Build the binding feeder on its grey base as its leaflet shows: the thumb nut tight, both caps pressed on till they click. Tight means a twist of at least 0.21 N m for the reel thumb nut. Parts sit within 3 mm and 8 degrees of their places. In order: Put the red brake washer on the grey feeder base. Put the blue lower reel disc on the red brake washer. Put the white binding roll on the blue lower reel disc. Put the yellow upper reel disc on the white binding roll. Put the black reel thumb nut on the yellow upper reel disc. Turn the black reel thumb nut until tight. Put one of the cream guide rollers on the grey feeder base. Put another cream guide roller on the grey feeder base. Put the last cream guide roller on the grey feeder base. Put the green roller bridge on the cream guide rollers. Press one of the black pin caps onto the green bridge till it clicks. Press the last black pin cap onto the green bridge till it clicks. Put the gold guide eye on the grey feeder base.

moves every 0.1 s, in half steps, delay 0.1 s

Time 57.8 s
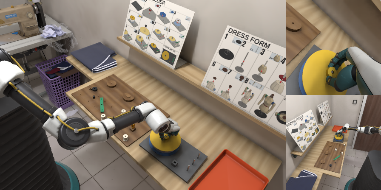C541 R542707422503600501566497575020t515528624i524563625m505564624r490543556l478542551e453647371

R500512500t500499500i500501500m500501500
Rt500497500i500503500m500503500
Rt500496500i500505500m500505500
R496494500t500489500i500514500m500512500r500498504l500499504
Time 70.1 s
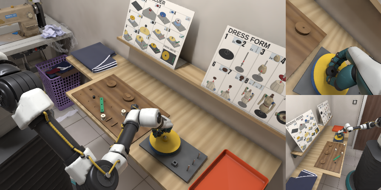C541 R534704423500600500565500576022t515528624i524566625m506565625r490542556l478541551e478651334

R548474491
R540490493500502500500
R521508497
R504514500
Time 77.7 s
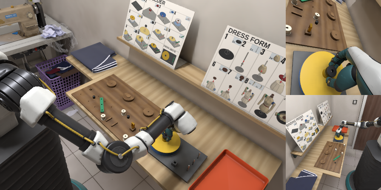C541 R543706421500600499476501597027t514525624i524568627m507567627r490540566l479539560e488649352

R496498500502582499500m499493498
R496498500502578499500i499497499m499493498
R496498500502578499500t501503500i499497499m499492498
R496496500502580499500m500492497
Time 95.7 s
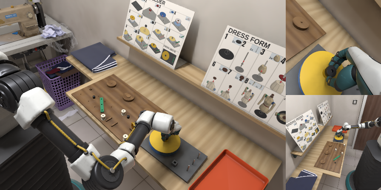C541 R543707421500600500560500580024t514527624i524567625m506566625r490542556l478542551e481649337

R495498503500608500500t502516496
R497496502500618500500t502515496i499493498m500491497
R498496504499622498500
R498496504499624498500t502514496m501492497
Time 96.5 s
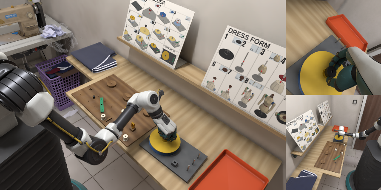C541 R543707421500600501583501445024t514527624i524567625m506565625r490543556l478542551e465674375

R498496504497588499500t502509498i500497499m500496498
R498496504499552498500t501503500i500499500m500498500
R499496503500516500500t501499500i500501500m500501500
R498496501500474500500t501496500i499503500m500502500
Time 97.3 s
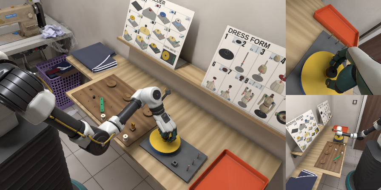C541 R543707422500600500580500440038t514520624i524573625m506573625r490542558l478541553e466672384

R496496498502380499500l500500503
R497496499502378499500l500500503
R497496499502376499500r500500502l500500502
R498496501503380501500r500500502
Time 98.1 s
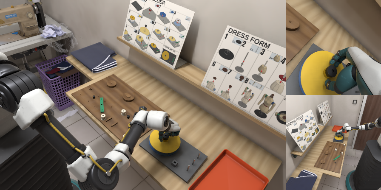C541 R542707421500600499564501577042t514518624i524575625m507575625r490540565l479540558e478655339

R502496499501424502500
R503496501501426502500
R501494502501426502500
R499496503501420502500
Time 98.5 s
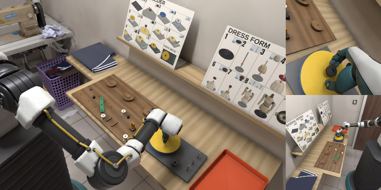C541 R543707421500600499519500598042t514518624i524575625m507575625r490540566l478539559e485646339

R498496501500414500500
R498496501500408500500
R498496501500406500500
R499496503500406500500
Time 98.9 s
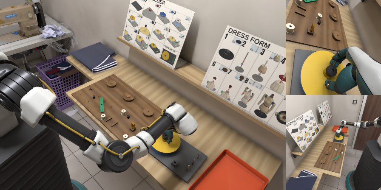C541 R543707421500600500464500593042t514518624i524575625m507575625r490540566l478539559e488650353

R495496503500412500500t501505500i500496500m500495500
R494496501498428501500
R493496499497444499500i500496500m500495500
R495496499497454499500t500504500i500496500m500495500
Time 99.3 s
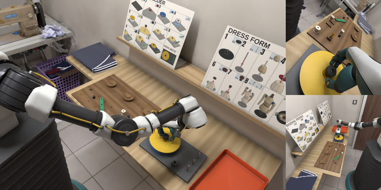C541 R543707422500600501421499562034t515522624i524572625m507571625r490540566l478539559e491648379

R495494496497468499500i500496500m500495500
Rt500503500i500496500m500494500
Rt500504500i500495500m500494500
Ri500501500m500500499
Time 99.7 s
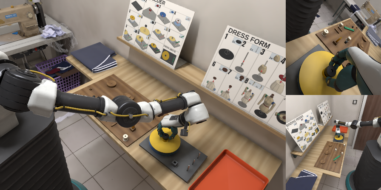C541 R543707422499600501411499546026t515526624i524568625m507565626r490540566l478539559e493639393

R494496494499500498500t500501500i500501500
Rt501509497i499494498m499493497r500500499
R494496497t502521493i498486496m499486495r500500497l501501498
Rt503531487i498481494m499481492
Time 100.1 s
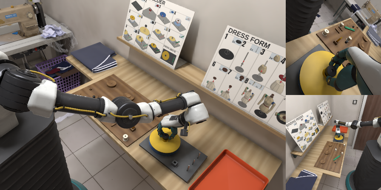C541 R543707422500600501411499546024t515528624i524569625m506566625r490540566l478539559e493640392

R495494496499506498500t503526491i498484496m500484494r500500497l501501497
R495494496499522498500t502522493i498487497m500487496r500500497
R495494496499536498500t502518494i498490497m500490496l500500498
R497496495500544500500t502513497i499492498m500492497r500500497l500500498
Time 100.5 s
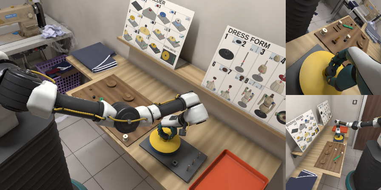C541 R543707422500600500415500553021t515529624i524567625m506564626r490540561l479540556e493643389

R497496495500558500500t502507498i499495499m500494498l500500498
R497496495500576500500t502504499i499496499m500495499r500501497l500501498
R497496495500590500500t501502499i499497499m500496499l500501498
R495496496500596500500t501501500m500497499r500502499l500501499
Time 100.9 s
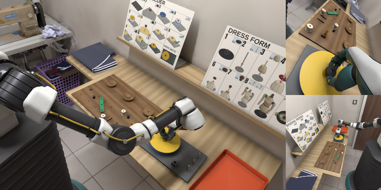C541 R543707422500600499444501583023t515528624i524567626m506565626r490541558l478541553e490650370

R495496496502596499500t501502500r500501501l501500501
R495496499502592499500t501506499i499495499m500494498
R495498499502586499500t502508499i499494499m499493498r500501500l500500499
R496498500500580500500r500501498
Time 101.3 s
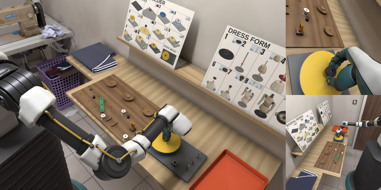C541 R543707421500600499501501600024t515528624i524567625m507565626r490542559l479541554e487648346

R496498500502578499500t502506499i499495499m500494498
R494498501502578499500t501504499i499496499m500495498
R494498501502578499500t501503499i500497499m500496499r500500501l501500501
R494498501502584499500t501501499i500498499m500497499r500499502
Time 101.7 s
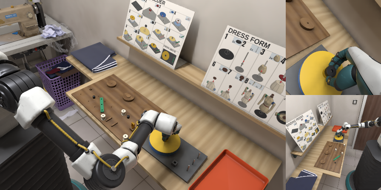C541 R543707421500600500550500587023t515527624i524567626m506565626r490543557l478541552e483648337

R494498501500598500500r500499503l501499503
R495498503500610500500t501503499
R495498503500618500500t502508499i499495499m500494498l500500501
R496498505500624500500t502512498i499493499m500492497r499500498l500501499
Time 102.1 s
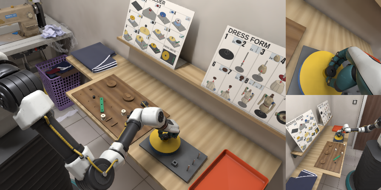C541 R543707421499600500592500540024t515526624i524567625m506565626r490542560l479540555e474661343

R496498505499624498500t502513497l500500498
R496498505499626498500t502512497r500501497l500501498
R496498505497624499500t503509498i499496499m499495498l500501498
R499498505498620501500t503507498i499497499m499496498r500501498
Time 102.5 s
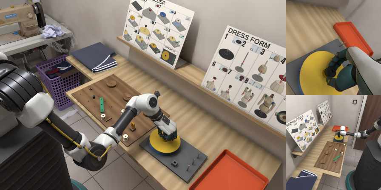C541 R542707421500600501592500461023t514527624i524566625m507564626r490542558l478541552e465674369

R499496505498606501500t503505499i499498499m500497499r500500499
R499496505499586498500t502503500i500499500m500498500r500500501
R498496504499550498500t501501500i500499500m500499500r500500501
R499496503500512500500t500499500i500501500m500501500
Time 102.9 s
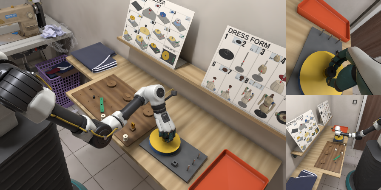C541 R542707421500600500550500414024t514526624i524567625m506565626r490542557l478542551e468670391

R498498501500470500500t501497500i500503500m500503499
R498498501500436500500t501495500i500505500m500506499l500500501
R496498500500406500500t501492500i500508500m500511499r500500502l500500503
R497496499500390500500t500495500i500506500r500497504l501498505
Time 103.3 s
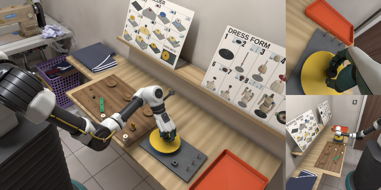C541 R543707422500600500569500427033t515522624i524571625m506570625r490543558l478542552e467671388

R496496498502380499500m500504500r500497504l500499503
R496496498502378499500r500499502l501497504
R496496498502376499500r500500502l501498503
R497496499502380499500r500500502
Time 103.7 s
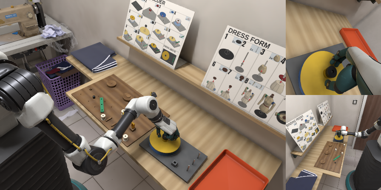C541 R543707421500600499600500497043t515518624i524575625m506576625r490540562l479539557e466673364

R498496501501380502500r500500502
R498496501501384502500r500500502l500501501
R498494501503398501500r500500502
R500494500503414501500
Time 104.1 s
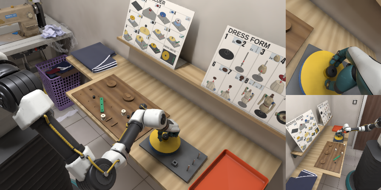C541 R542707421500600499573501568043t515518624i524575625m506576625r490540564l479539559e476658341

R501496502501424502500r500500501
R501496502501426502500
R500496500501424502500
R500496500501424502500
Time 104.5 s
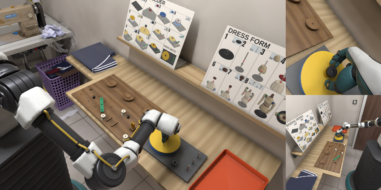C541 R542707421500600499530501595043t515518624i524575625m506576625r490540566l479539559e483648338

R500496500500420500500
R499496503500414500500
R498496501500408500500
R498496501501406502500
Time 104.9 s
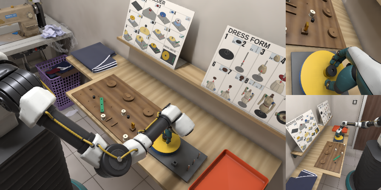C541 R543707421501600500477501597043t515518624i524575625m506576625r490540566l479539559e487649349

R498496501500406500500
R495496503500414500500t500505500i500495500m500495500
R495496503498430501500
R493496499497448499500t500505500i500495500m500495500
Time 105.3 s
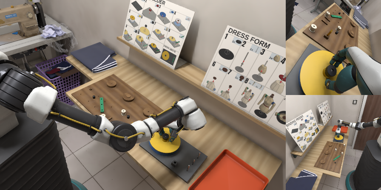C541 R543707422500600502427499568038t515520624i524573625m506573625r490540566l479539559e491649374

R495494499497456499500t500504500i500495500m500495500
R494494497497468499500t500504500i500495500m500495500
Rt500504500i500499500m500495500
Rt500504500m500495500
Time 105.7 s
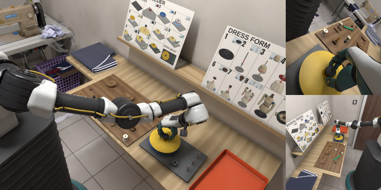C541 R543707422499600502412499548028t515525624i524569626m506568625r490540566l479539559e493640392

R494496494t500499500m500495500
Rt501509498i499492498m500496498
Rt502521493i498486496m500490495r500500498l500500498
Rt504531488i498483495m500485493r500500497
R495496496499512498500t503526491i498486496m500487494l501500497
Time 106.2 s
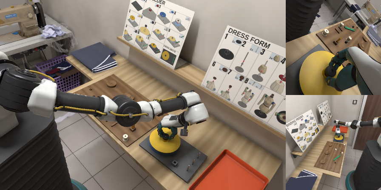C541 R543707422500600501411499546024t514527624i524567625m506565625r490540565l479539559e493639393

R495494496499526498500t503520494i499488497m500490496r500500497
R494494494499538498500t503517495i498490498m500492497r500500497l501501498
R494496494500544500500t503513496i499492498m500494497r500500497l500500498
R495496496500560500500t503510497i499494498m500495498r500500497l500500498
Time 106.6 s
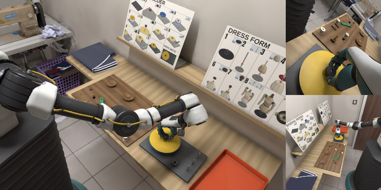C541 R543707422500600500418500558023t514528624i524567625m506565625r490540561l479540556e492645384

R495496496500578500500t503507499i499495499m500496499l500500498
R494496494500592500500m500495499r500501498l500501498
R494496494502596499500t503512498i499493499m499493498l500501498
R494496497502596499500t503511497m499493497r499501498l500501498
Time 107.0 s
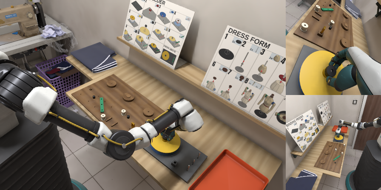C541 R543707422500600499453501588024t514527624i524568626m506566625r491540558l479540553e489651362

R493498499502590499500t502508498i499493499m500495498r499501499
R493498499503584501500t502506498i499494498l500501499
R493498499503580501500i499495499m500496499r500502499
R494498501500580500500t503506499i499496499
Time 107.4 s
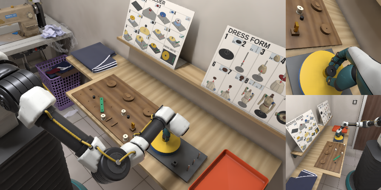C541 R543707421500600499510500600024t514527624i524567626m506566625r490541557l478541551e486647342

R494496501500580500500t503509498i499494499m500494498
R493496504502580499500t503512497i499493498
R495498503502586499500
R493498504502598499500t503511498
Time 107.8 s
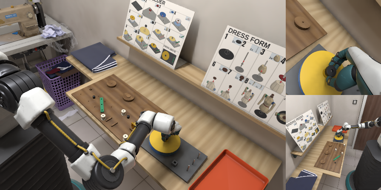C541 R543707421500600500558500582024t514527624i524567626m506566625r490543556l478542551e481650337

R495496503500612500500
R496496505500620500500
R497498506500624500500
R497498506499624498500t502510497i499494499
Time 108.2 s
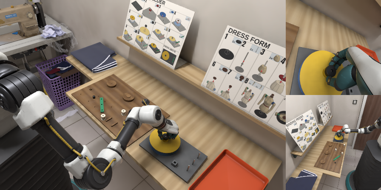C541 R543707421499600501596501526024t515527624i524567625m506565625r490543556l478542551e470667350

R497498506497624499500t502509497i499495499m500496498
R499498505497624499500t503509498i499496499m500496499
R499496505497618499500t503510498
R499496505499604498500t503514497i500494499m500494498
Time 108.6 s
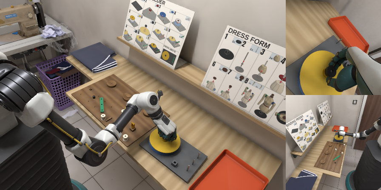C541 R542707421499600501586501449024t514526624i523567625m506565625r490543556l478542551e465674377

R499496505499578498500t502509498i500496499m500497498
R499496503500542500500t500501500i500499500m500499500
R499496503500502500500t501497500i499502500m500501500
R499496503500464500500t501495500i499504500m500503500
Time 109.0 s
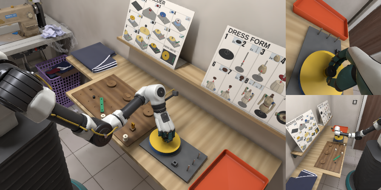C541 R542707422500600500548500412025t513527624i524567625m506566625r490543556l478542551e468669393

R498498501500430500500t501492500i500508500m500508500r500499501l500499501
R497496499500404500500t501494500m500509500r500497503l500500503
R496496498500386500500i500504500r500498506l500499503
R498496497502380499500m500502500l501498506
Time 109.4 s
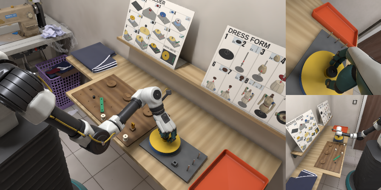C541 R543707422499600500577500437040t514519624i524575626m506574625r490541557l478541552e465673383

R498496497502378499500r500500503
R497496499502378499500r500500502l500500503
R497496502502378499500r500500502l500500502
R497496502503380501500r500500502
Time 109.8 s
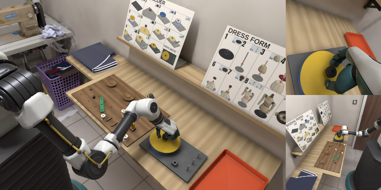C541 R543707421500600499599500511042t515518624i523576626m506576625r490540563l479539558e468671356

R498494501503388501500r500500502
R500494500503402501500r500500502
R500494500503414501500
R500496500501422502500
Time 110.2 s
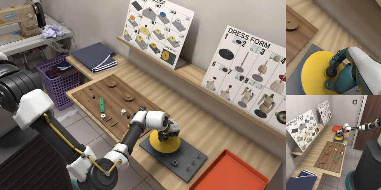C541 R542707421500600499566500575042t515518624i523576626m506576625r490540565l478539559e479654338

R501496502501424502500
R501496502501424502500
R501496502500424500500
R500496500500420500500
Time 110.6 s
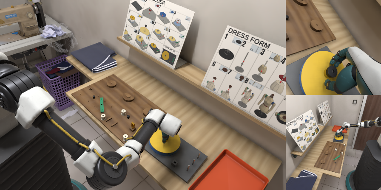C541 R542707421500600500521500598042t515518624i523576626m506576625r490540566l479539559e485647340

R500496500500412500500
R498496501501408502500
R498496504500406500500
R497496502500406500500t500501500i500499500m500499500
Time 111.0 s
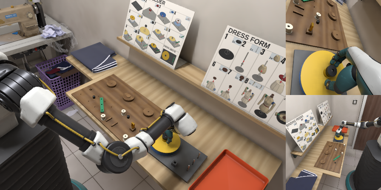C541 R543707421500600500467500594042t515518624i523576626m506576625r490540566l479539559e488650355

R495496503500416500500t500505500i500495500m500495500
R494496501498434501500
R495496499497450499500t500504500i500495500m500495500
R495494496497458499500t500503500i500495500m500495500
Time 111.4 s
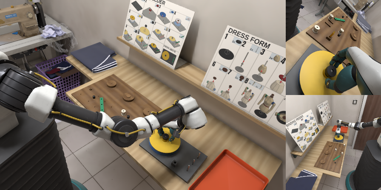C541 R543707422500600502423499563035t515522624i523572626m506572625r490540566l479539559e492647380

R494494497497472499500t500503500i500495500m500495500
R492494498497486499500t500504500i500499500m500495500
Rt500504500m500495500
Rt500501500m500495500
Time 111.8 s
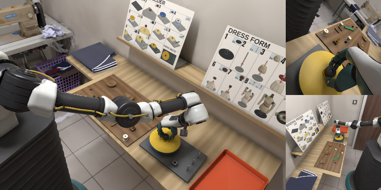C541 R543707422499600501412499547027t515525624i523568626m506566625r490540566l479539559e493639393

Rt500509498i500492498m500495498r500500499
R495496496499508498500t502520494i499486496m500490495r500500497l500500497
R495496496499522498500t502522493i499486496m500489494l501500497
R497494495499534498500t502518495i498489497m500491496r500500497
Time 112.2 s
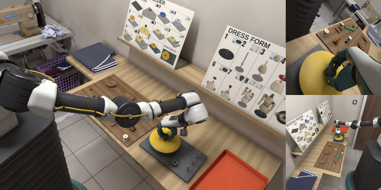C541 R543707422500600501412500547023t515527624i524567625m506564625r490540565l478539558e493640392

R496494493500544500500t502515496i498490498m499493497r500500497l501501498
R497494495500560500500t503513497i498491498l501501498
R497496495500578500500t504511497i499492498m500494498r500500497l500500498
R497496495500590500500t504509498i499493498m500495498r500500497l500500498
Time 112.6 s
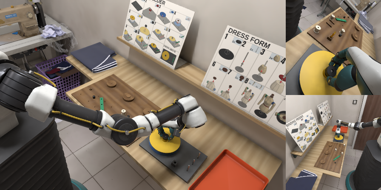C541 R543707422500600500428500569022t514528624i524567626m506564625r490540561l479540555e491649376

R495496496500596500500t503507498m500496498l500500498
R494496497502596499500t503506499i499494499r500501498l500501498
R494496497502592499500i499493499l500501498
R495496499502586499500t503508498i499492498r500501499
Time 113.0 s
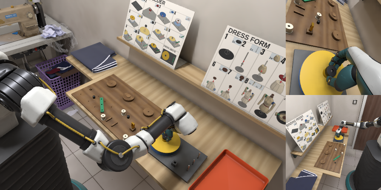C541 R543707421500600499480501598023t514528624i524568626m506565625r490540558l479540553e487650351

R493496499502582499500m500494499r499501499l500501499
R494496501502578499500t503507498m500495499
R494496501502576499500r500501499
R492496502503576501500r500501499
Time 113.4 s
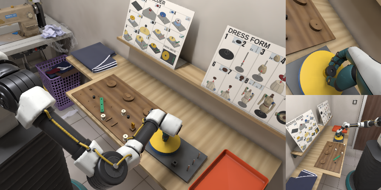C541 R543707421500600499533500594023t515528624i524568626m506565625r490541557l478542551e484647338

R492496502502576499500r500502499
R492496502500568500500t502505499i499496499m500497499r500501500
R495496503500540500500t501501500i500499500m500499500r500499500
R495496503500506500500t500498500i500502500m500502500
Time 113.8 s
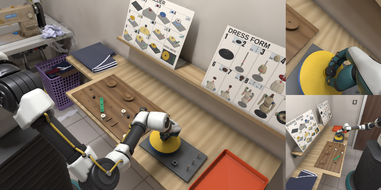C541 R543707421500600500573500568023t515527624i524567625m506564625r490543556l478542551e477655339

R495496503500468500500t500496500i500504500m500504500r500499500
R497498502500440500500t500494500i500507500m500509500r500500501l500500501
R498496501500426500500t500493500i500507500m500510500r500498503l500498504
R500496500500424500500i500504500r500499506l500499503
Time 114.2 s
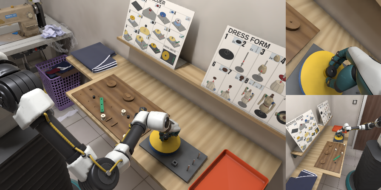C541 R542707421500600500564500577032t515523624i524572626m506570625r490542556l478542551e479653338

R500496500501424502500t500506501i499494500m501495500r500499509l501498507
R498496501501422502500t500506501i499494500m501495500
R497494502503428501500t500506500i500494500m500495500
R498494504502452499500t500506500i500494500m500494500
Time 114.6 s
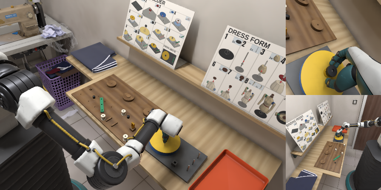C541 R543708421500600499519501598032t515524625i524571626m507571626r490540565l479539558e485647340

Rt500506500i500494500
Rt500500499i500499500m500494500
Rt501508498i499495499m500497499r500500499
Rt502519494i499490497m499492496r500500498l500500498
